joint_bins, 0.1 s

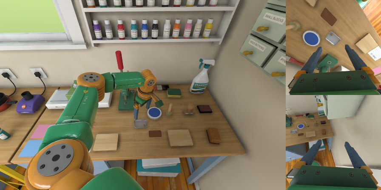R joints 87 103 -35 124 -62 81 7, 325 -259 437, 71 31 -64, 42 -91 3, 80. L joints 83 56 -96 77 -98 81 -66, 399 329 130, -2 13 -99, -100 -2 1, 80. Torso joints 944. Camera 113 56 637, 52 49 -70, 68 -73 0

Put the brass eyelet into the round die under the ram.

128 128 128 128 128 128 128 255 125 126 128 125 127 125 127 255 128
